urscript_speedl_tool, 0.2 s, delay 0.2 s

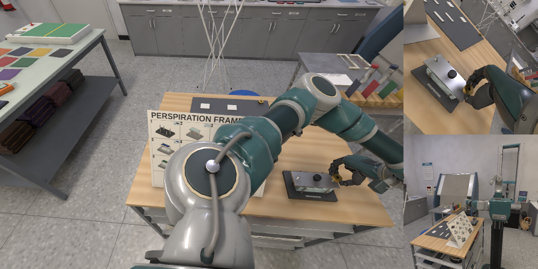R 473 549 261, -1 100 0, -20 -1 98, 21, tips 15 30 124, 24 66 125, 6 65 124, -10 43 56, -22 42 51. Base. Head -86 50. Camera 640, 0 77 64, 100 0 0

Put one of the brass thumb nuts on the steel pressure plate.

speedl(in_tool([0.000, 0.000, 0.018, 0.00, 0.00, 0.00]), a=5)
rq_move(241)
set_thumb([0.000, 0.000, 0.000])
set_index([0.000, 0.000, 0.000])
set_middle([0.000, 0.000, 0.000])
set_ring([0.000, 0.000, 0.000])
set_little([0.000, 0.000, 0.000])
set_base([0.000, 0.000, 0.00])
set_head([0.00, 0.00])
